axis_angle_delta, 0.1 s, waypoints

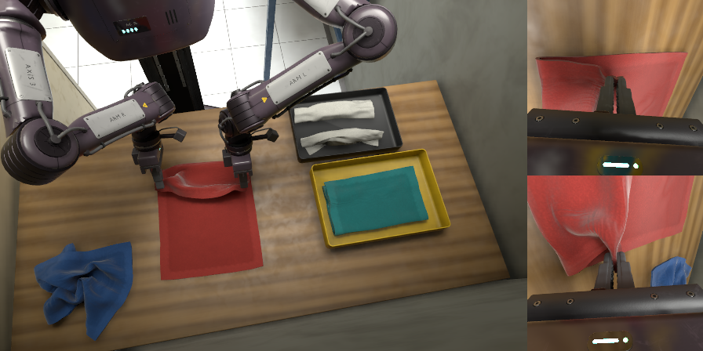R 328 -113 57, 56 -9 -82, 81 -14 57, 5. L 401 106 68, 44 -7 -89, 88 -15 45, 4. Base. Camera 701 29 1012, -30 14 -94, 32 95 3

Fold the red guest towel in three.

right position: 0.3 -0.1 -0.8; rotation: -0.23 -0.96 0.17 0.4; gripper: 0.0
left position: 0.5 -0.1 -1.3; rotation: -0.51 -0.86 -0.05 0.5; gripper: 0.0
base: 0.0 0.1 0.0
